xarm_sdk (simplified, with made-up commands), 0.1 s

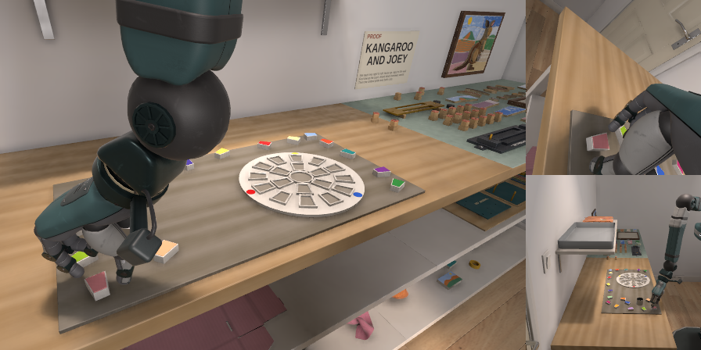R 455 368 39, 14 -7 -99, 60 80 3, 25, tips 15 19 125, 16 74 125, 7 44 74. Base. Camera 134 352 318, 74 -46 -48, -51 -86 4
arm.set_servo_cartesian([454.7, 368.3, 39.0, 178.1, 8.7, 142.9])
arm.set_gripper_position(221)
arm.move_thumb(14.8, 19.0, 124.7)
arm.move_index(15.5, 74.2, 125.4)
arm.move_middle(6.5, 43.7, 73.5)
base.move(0.0, 0.0, 0.0)

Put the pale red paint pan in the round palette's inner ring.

arm.set_servo_cartesian([452.9, 366.5, 39.8, 177.9, -6.4, 122.3])
arm.set_gripper_position(220)
arm.move_thumb(14.9, 18.9, 124.7)
arm.move_index(15.6, 73.7, 126.0)
arm.move_middle(6.5, 43.8, 73.7)
base.move(-0.2, 0.0, 0.0)
